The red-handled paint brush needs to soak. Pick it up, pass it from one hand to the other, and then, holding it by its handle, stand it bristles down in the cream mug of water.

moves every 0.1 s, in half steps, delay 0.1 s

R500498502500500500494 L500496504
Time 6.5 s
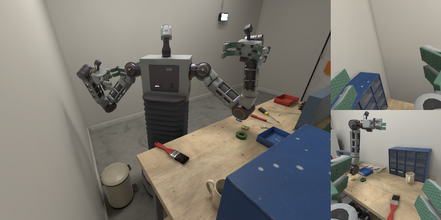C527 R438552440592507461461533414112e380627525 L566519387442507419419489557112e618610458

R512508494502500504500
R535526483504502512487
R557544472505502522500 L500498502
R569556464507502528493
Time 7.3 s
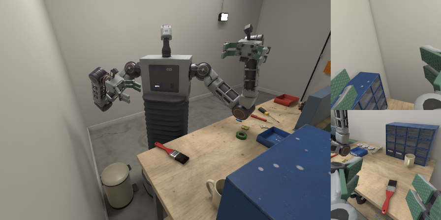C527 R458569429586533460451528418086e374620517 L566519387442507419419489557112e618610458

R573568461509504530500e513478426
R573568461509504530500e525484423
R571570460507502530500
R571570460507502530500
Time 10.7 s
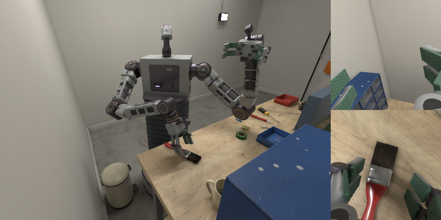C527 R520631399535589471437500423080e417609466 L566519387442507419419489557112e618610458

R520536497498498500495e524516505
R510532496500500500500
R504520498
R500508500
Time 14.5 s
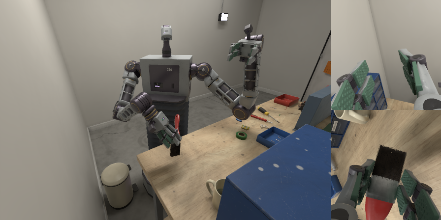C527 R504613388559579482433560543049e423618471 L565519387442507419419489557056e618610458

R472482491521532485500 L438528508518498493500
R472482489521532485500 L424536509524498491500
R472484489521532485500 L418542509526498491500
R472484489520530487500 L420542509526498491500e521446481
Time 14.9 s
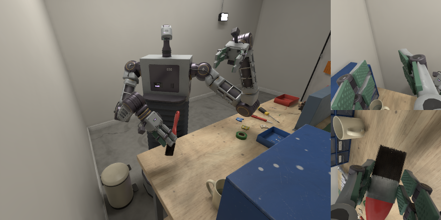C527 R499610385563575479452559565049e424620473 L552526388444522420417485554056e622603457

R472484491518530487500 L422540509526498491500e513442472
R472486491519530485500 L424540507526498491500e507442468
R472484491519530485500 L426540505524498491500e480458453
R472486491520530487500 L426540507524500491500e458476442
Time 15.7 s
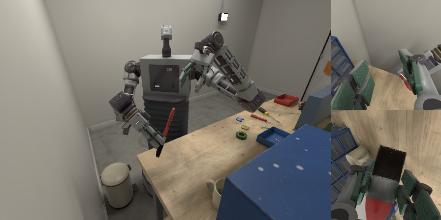C527 R488605380567568471498540591049e425623475 L520545389452558434413478544056e616586440

R470486489519532485500 L426546499526498491500
R470486491521532485500 L428550495524500493500
R472486491518528487500 L442546492522500493500e457494474
R478488493516524489500 L456540488518498495500
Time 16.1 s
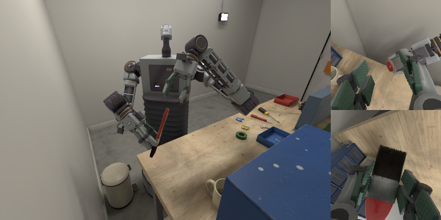C527 R482603377567566465523526594049e426624476 L504556388456572446411476539056e602585430

R486492496510516492500 L476520491510498496500
L490506500
hold
hold
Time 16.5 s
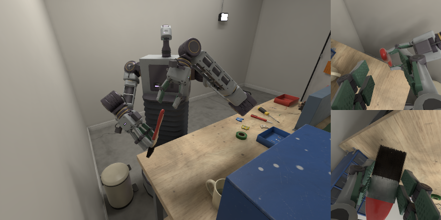C527 R479602376566565463533518593049e427624477 L500560386459576450410475537056e597584427

R498496504
hold
hold
L498494504
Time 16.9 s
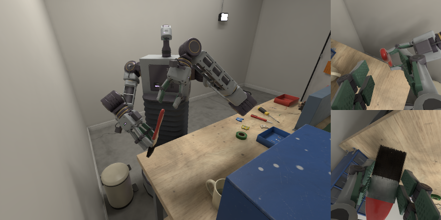C527 R479602376566565463533519593049e427624477 L500560387459576450410475537056e597584427

R498496504
hold
hold
hold
L488514494
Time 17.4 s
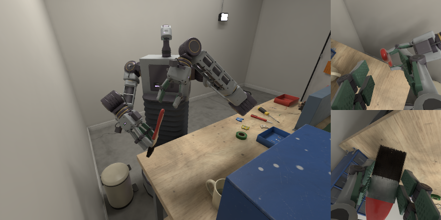C527 R479602376566565463533519593049e427624477 L500560387459576450410475537056e597583427

L479530481502500500500
L471548471502498500500
L469552467
L469550469500498500500
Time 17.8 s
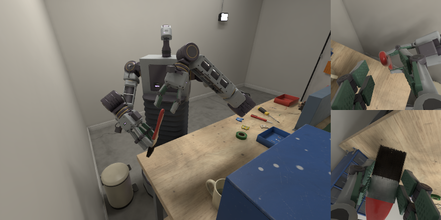C527 R479602376566565463533519593049e427624477 L498564384459577451410475536056e596586427

L475542475500498500488
L481528483
L488516492
L494506498
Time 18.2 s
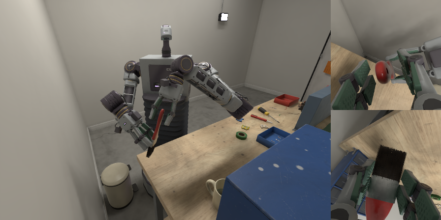C527 R479602376566565463533519593049e427624477 L492575377460577451410475535051e594589428

hold
hold
L498498502500500500460
L498498502500500500460
L498496504500500500460
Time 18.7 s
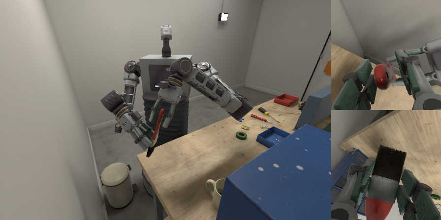C527 R479602376566565463533519593049e427624477 L491577376460577450410475535044e593590428

L498496504500500500466
hold
hold
hold
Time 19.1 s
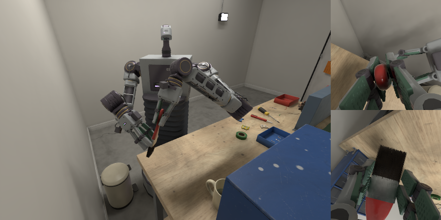C527 R479602376566565463533519593049e427624477 L491577376460577450410475535013e593590428

hold
R498496502500500500530
hold
hold
hold
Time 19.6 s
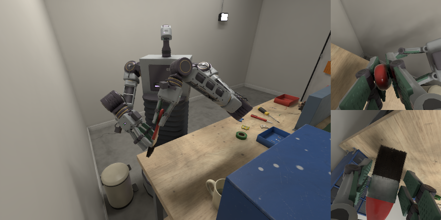C527 R479602376566565463533519593066e427624477 L491577376460577451410475535013e593590428

hold
R500498504
R490488510498502500500
R471470519498504502500e492500500
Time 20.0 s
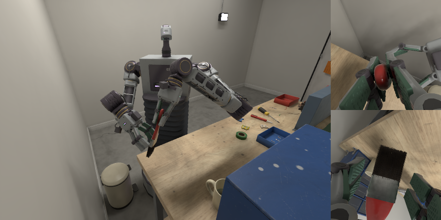C527 R479602376566565463533519593080e427624477 L491577376460577451410475535013e593590428

R451448528496508506500e484496497 L510492494498504496500
R439430536496514508500 L531486479498506490500
R443422536494516508500 L555480462497510482500
R461424531496512508500e457472484 L572476448495514476500
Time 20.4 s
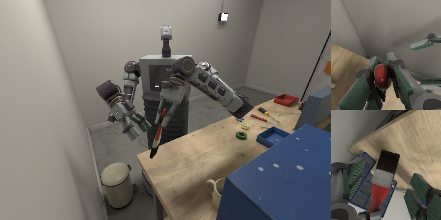C527 R471593380562566458538522590080e424624477 L494576374461578451410478537013e594589428

R481446519498508506500e455470484 L582478443493516472500
R494472510 L586482441493516470500
L586488441493516470500
R498498502500500500500 L588490441493516470500
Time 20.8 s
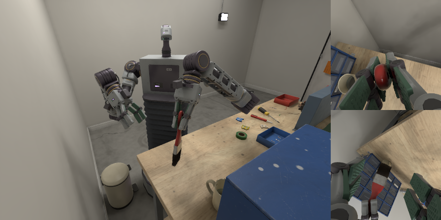C527 R465582385556568452543526587080e416620475 L512572360473583451413500549013e601582428

L588496445493516470500
L588504447493516470500
L580512453493516472500
L565518460493512476500
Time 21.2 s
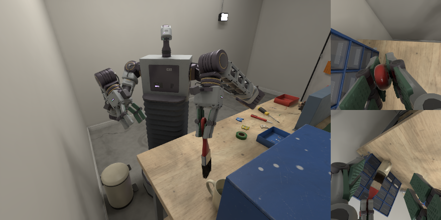C527 R465582384556568452543526586080e416620475 L529573349483585450420518557013e606576430

L543516475495508484500
L516506493498504492500
R498496504 L502498502
hold
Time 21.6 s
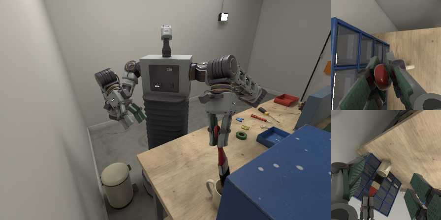C527 R465582384556568452543526587080e416620475 L539576343491585449427529562013e610575432

hold
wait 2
R500496502
hold
hold
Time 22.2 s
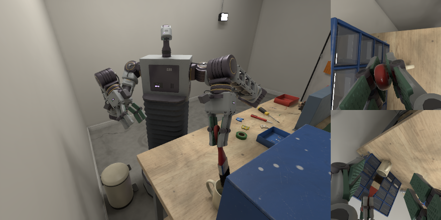C527 R465582384556568452543526587080e416620475 L539576343491585449427529562013e610575432

R500498504
hold
L498500502
L502516500
L504536498498500500500
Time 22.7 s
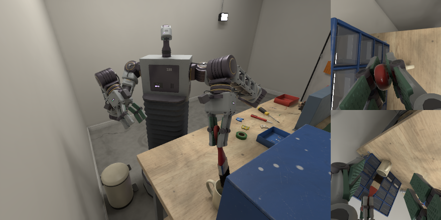C527 R466582384556568452543526587080e416620475 L539576343491585449427529562013e610575432

L506554498
L506566500498500500500
L504574500
L504572498
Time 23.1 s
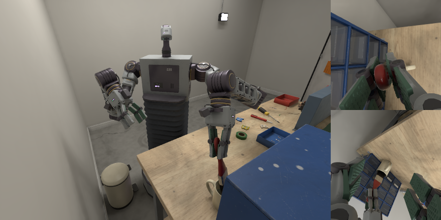C527 R466582384556568452543526587080e416620475 L540590342491585448427530561013e613579435

L504560498
L504546498
L502530500
L502520502
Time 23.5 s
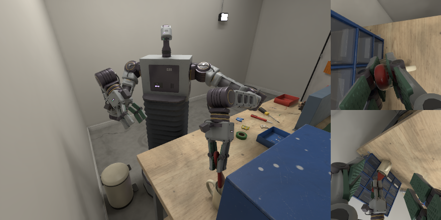C527 R466582384556568452543526587080e416620475 L541602341491585448427530561013e616583438

hold
L500500502
R498498502
hold
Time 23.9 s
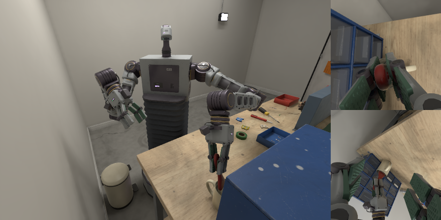C527 R466582385556568452543526587080e416620475 L542604341491585447427530561013e616584439

L498500502500500500540
L498500502500500500540
L500500502500500500540
L500496504498500500540
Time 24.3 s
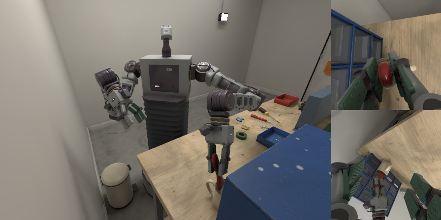C527 R466582384556568452543526587080e416620475 L541605341491585448427530561031e616584439

L498494504498500500530
L498494504500500500500
L498492506
L499476516
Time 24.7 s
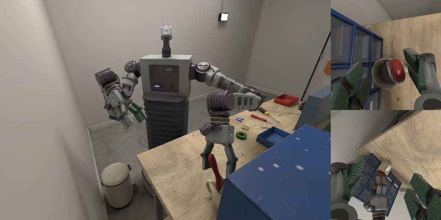C527 R466582384556568452543526587080e416620475 L542604341491585448427530561071e616584439

L503454530
L506432548
L510422562
L509420572
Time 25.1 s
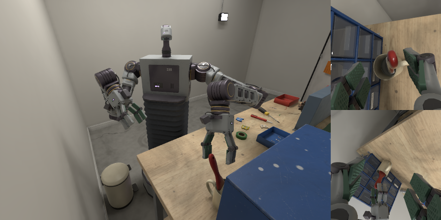C527 R466582384556568452543526587080e416620475 L542597346491585448427530561071e619581441

L509428574
L508444568
L506460558
L505478536
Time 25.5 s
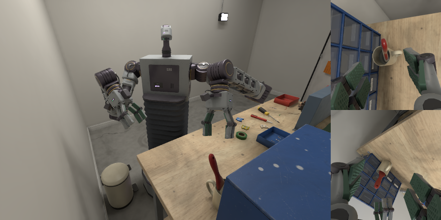C527 R466582384556568452543526587080e416620475 L545582360491584447427530561071e624576444

hold
hold
hold
hold
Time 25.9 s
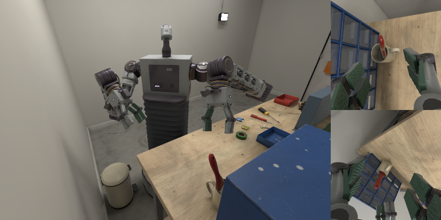C527 R466582384556568452543526587080e416620475 L545580364491585448427530561071e626575446

hold
hold
L498496504
hold
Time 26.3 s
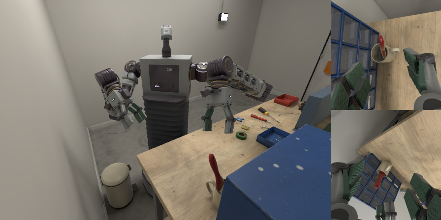C527 R466582384556568452543526587080e416620475 L545580364491585448427530561071e626575446

hold
hold
hold
hold
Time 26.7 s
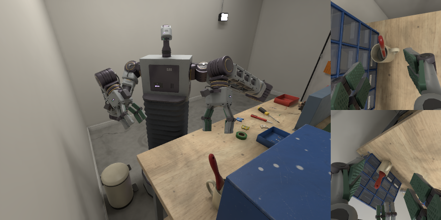C527 R466582384556568452543526587080e416620475 L545580364491585448427530561071e626575446

done
